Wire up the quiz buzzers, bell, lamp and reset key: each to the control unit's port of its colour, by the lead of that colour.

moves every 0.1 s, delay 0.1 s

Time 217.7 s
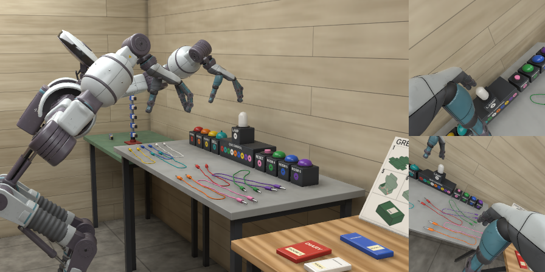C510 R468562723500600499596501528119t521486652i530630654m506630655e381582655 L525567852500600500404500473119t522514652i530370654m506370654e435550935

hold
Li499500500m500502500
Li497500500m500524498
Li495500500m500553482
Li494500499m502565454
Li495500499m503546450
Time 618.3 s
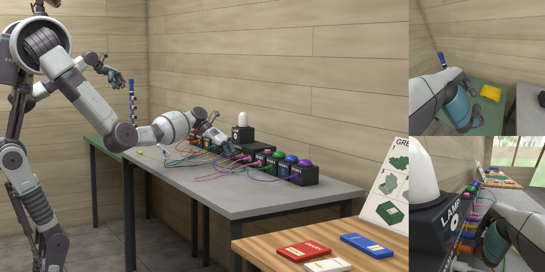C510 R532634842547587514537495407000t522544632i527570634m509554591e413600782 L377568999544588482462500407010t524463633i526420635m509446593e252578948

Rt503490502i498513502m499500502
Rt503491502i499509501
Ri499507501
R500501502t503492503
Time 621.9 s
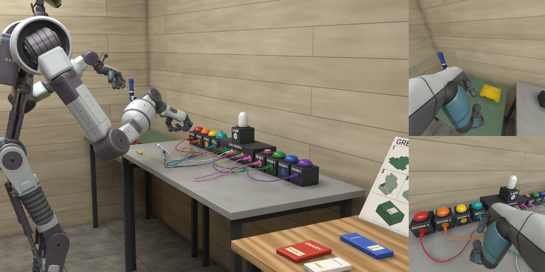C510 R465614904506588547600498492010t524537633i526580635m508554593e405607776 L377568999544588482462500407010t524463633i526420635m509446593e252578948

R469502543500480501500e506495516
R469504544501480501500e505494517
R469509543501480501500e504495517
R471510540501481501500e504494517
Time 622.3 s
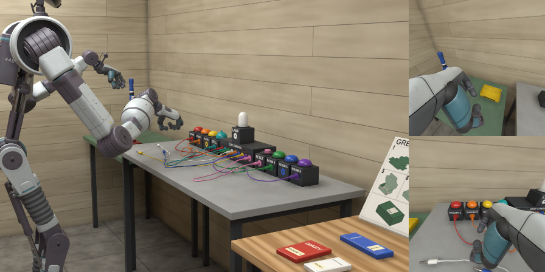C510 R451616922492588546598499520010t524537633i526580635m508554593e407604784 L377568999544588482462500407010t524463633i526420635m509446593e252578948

R477511531500485501500e504495514
R484507523500489501500
R492504512
R498501504501498500500
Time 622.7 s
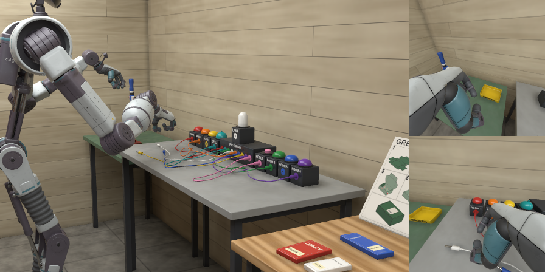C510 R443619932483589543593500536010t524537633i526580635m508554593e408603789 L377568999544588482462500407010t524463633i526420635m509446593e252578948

hold
hold
R496506509500500501500
R490512520500501502500
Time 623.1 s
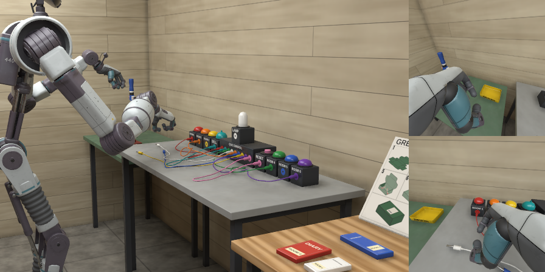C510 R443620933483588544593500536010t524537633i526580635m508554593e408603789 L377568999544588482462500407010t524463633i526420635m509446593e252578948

R484519531499501502500
R483525534499501502500
R487534527e487502522
R492540515500501501500e489504510
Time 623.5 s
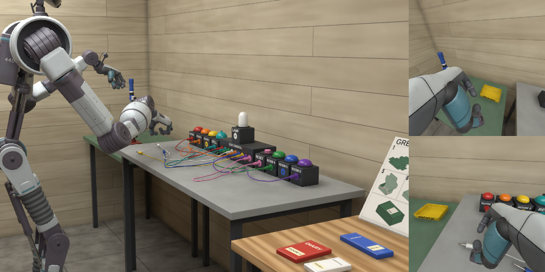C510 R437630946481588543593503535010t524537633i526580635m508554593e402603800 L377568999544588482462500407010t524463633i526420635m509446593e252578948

R497535505
R499526501
R500519499
R500516499
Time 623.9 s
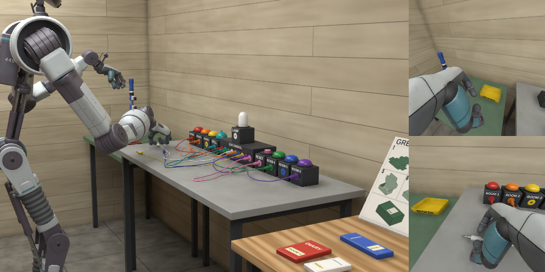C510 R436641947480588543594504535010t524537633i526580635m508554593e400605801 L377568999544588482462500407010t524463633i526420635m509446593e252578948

R500509500
R500504500
R500504500499500500500t500500499i500498500
Rt501503498i501495499m501500497
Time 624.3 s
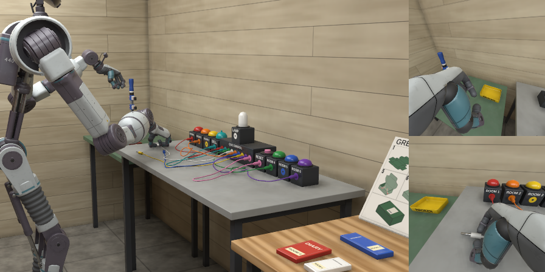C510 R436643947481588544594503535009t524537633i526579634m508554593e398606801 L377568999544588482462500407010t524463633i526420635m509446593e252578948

Rt501507497i501492497m501499496
R499502499t501507498i501493498m500500496
R499497499t500506499i501495499m500500496
R500489500i501496500m500500496
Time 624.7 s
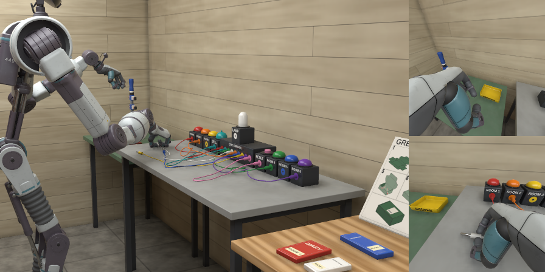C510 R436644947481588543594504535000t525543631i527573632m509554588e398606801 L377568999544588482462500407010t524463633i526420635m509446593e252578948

R501479500t500502500i500498500m500500496
R500472500501500499500t500501500i500499501m500500496e508495500
R500466500501500498500t500502500i500498500m500500496e510494500
R500463500m500500496
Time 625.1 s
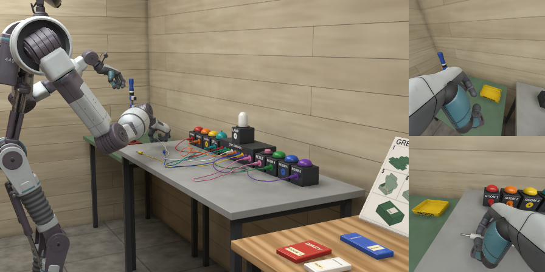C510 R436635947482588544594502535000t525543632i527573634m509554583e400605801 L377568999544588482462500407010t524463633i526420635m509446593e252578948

R500467500500500499500i500497499m500501497
R499474500500500499500t500503499
R500485500m500502499
hold
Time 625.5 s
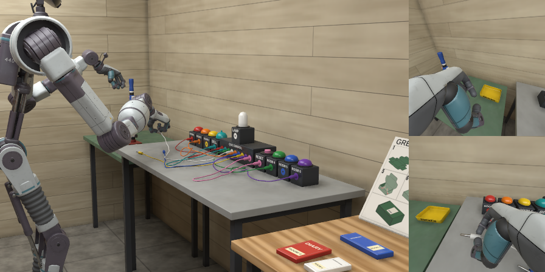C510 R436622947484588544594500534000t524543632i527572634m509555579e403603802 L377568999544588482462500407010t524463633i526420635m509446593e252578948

Ri500497499
hold
R501500499
R506498491500503501500
R512497482499508502500e501502491
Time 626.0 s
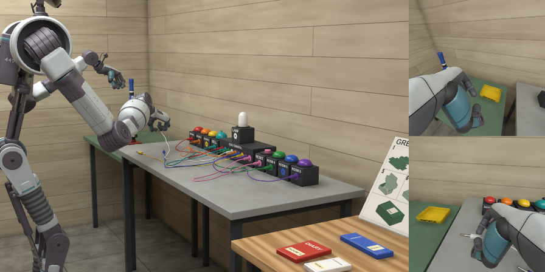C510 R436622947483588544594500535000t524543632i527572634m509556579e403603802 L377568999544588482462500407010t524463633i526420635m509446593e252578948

R519495471498513503500e501504487
R524493463498516504500t501504499i501496499e499505485
R528493458498517505500i501495498e498506483
R528493458499518505500t501506498e502503483
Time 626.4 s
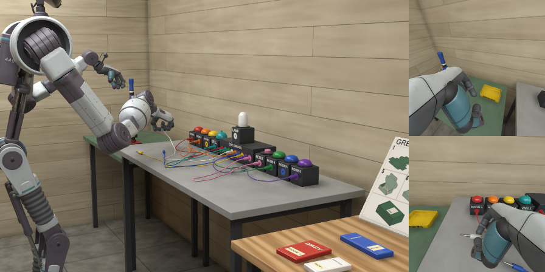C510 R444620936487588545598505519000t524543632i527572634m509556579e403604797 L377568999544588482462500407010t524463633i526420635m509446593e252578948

R528493458499519505500t501507497i501494497e515496478
R529493457499519505500i501493497e516494478
R530492457499518506500t501508496i501492496e519491478
R529493457499518506500e519491478
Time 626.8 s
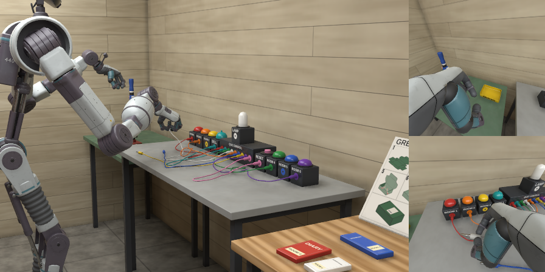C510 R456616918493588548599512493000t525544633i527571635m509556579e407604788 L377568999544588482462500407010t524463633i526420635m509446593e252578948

R530493457499519505500t501509496e514493480
R528493457500519505500e505498484
R528492457501518506500e501500487
R529494456501518506500e501501488
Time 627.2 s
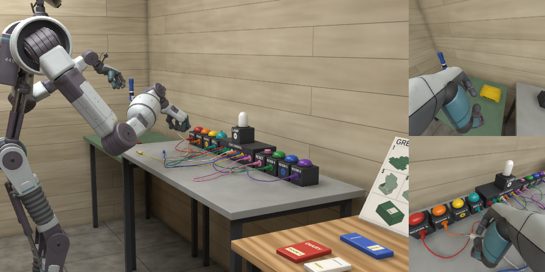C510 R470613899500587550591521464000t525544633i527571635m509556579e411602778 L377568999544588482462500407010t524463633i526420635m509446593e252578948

R529493457501519505500e501500489
R528493457501519505500e501500490
R528493457502519505500e502499490
R528494457502518505500
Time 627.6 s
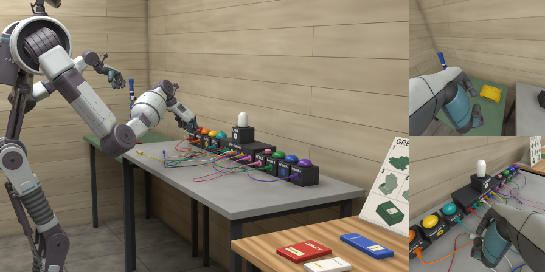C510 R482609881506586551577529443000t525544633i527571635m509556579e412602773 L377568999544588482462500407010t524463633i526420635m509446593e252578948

R529493458502518504500
R529492458502519504500
R528493457503519503500e503498492
R528493457503518503500e504497491
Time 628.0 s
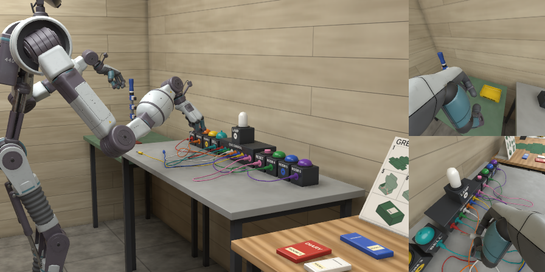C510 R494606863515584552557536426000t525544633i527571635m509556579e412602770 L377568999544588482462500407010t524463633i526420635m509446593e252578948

R529494458503518503500e504497493
R530495461503518503500e505496496
R530502471503515502500e506496500
R530509483502511501500e506495504
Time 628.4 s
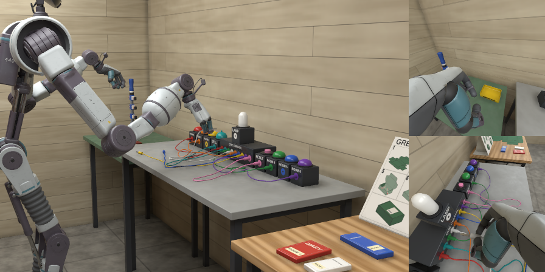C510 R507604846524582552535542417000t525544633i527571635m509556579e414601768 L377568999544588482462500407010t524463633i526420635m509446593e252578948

R528516497501506500500e506495508
R525518506500503500500e507495510
R520519510e506496510
R516515509
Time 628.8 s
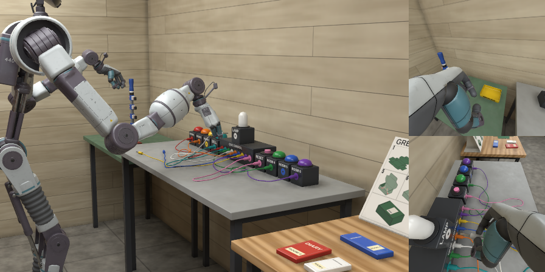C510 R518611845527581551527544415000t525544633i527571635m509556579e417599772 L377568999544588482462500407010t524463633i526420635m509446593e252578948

R510508506
hold
Rt500506498i501494497
Rt500503499i500496498
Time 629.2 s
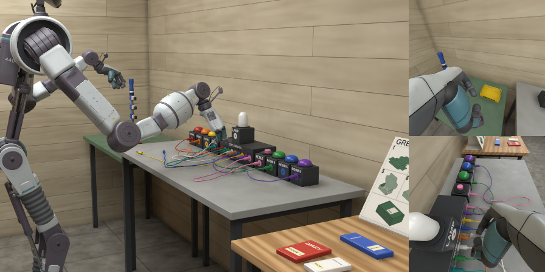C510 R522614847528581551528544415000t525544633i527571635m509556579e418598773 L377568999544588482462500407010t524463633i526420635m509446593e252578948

Ri501496498
hold
R505499503500499499500
R509497505501498498500
